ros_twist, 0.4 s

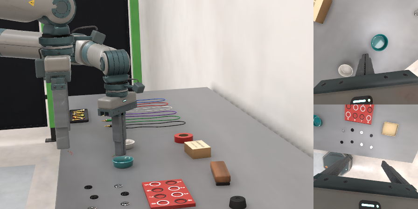R 465 -533 188, 0 0 -100, 0 -100 0, 128. L 608 -145 21, 0 0 -100, -64 -77 0, 1. Camera 508 -1601 464, 14 97 -21, 99 -15 -4

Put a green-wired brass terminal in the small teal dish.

right_twist: {linear: {x: 0.000, y: 0.000, z: 0.000}, angular: {x: 0.00, y: 0.00, z: 0.00}}
right_gripper: {position: 0.128}
left_twist: {linear: {x: 0.001, y: 0.001, z: 0.104}, angular: {x: 0.00, y: 0.00, z: 0.00}}
left_gripper: {position: 0.004}
